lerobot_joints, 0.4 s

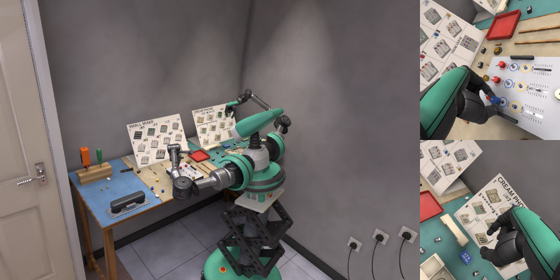R joints 146 78 -97 108 97 -86 22, 472 -331 291, 2 1 -100, 98 18 2, 13, tips 15 28 124, 15 67 126, 7 44 74, -10 40 66, -21 39 59. L joints 93 75 -76 118 99 -61 -12, 479 204 80, 0 0 -100, -59 80 0, 4, tips 15 -33 124, 16 -60 126, 7 -45 63, -10 -43 56, -22 -42 51. Torso joints 190. Base. Camera -560 1319 1065, 52 -72 -45, -78 -62 8
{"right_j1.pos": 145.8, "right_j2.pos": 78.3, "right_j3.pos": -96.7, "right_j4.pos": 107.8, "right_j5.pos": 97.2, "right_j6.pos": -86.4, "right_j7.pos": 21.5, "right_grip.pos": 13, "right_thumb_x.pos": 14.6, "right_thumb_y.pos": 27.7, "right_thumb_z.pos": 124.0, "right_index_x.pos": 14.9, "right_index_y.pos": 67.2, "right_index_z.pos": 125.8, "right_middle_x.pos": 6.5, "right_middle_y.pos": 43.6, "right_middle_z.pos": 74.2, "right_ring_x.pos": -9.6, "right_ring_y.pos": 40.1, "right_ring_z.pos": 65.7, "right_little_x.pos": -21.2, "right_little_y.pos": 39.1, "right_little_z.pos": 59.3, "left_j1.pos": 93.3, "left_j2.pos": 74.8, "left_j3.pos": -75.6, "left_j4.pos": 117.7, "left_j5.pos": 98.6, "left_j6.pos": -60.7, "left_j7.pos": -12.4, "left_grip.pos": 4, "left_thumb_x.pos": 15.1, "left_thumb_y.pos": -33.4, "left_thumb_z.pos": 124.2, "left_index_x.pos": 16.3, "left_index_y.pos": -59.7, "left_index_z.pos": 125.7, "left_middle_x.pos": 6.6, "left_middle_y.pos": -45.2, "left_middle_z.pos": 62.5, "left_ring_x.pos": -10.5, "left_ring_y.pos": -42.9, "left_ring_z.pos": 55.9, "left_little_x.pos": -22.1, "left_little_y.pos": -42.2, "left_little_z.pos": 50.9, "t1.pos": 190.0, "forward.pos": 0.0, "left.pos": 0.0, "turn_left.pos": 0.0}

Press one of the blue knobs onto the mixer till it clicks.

{"right_j1.pos": 145.8, "right_j2.pos": 78.4, "right_j3.pos": -96.7, "right_j4.pos": 107.8, "right_j5.pos": 97.2, "right_j6.pos": -86.4, "right_j7.pos": 21.5, "right_grip.pos": 13, "right_thumb_x.pos": 14.9, "right_thumb_y.pos": 28.2, "right_thumb_z.pos": 124.1, "right_index_x.pos": 14.7, "right_index_y.pos": 66.9, "right_index_z.pos": 125.7, "right_middle_x.pos": 6.4, "right_middle_y.pos": 43.1, "right_middle_z.pos": 74.4, "right_ring_x.pos": -9.6, "right_ring_y.pos": 40.1, "right_ring_z.pos": 65.8, "right_little_x.pos": -20.9, "right_little_y.pos": 39.1, "right_little_z.pos": 59.3, "left_j1.pos": 92.4, "left_j2.pos": 74.3, "left_j3.pos": -76.2, "left_j4.pos": 117.8, "left_j5.pos": 97.1, "left_j6.pos": -59.5, "left_j7.pos": -11.5, "left_grip.pos": 0, "left_thumb_x.pos": 16.0, "left_thumb_y.pos": -42.2, "left_thumb_z.pos": 121.5, "left_index_x.pos": 17.5, "left_index_y.pos": -51.0, "left_index_z.pos": 122.9, "left_middle_x.pos": 6.6, "left_middle_y.pos": -45.2, "left_middle_z.pos": 62.5, "left_ring_x.pos": -10.7, "left_ring_y.pos": -43.2, "left_ring_z.pos": 55.7, "left_little_x.pos": -21.5, "left_little_y.pos": -41.3, "left_little_z.pos": 50.7, "t1.pos": 190.0, "forward.pos": 0.0, "left.pos": -0.2, "turn_left.pos": 0.0}
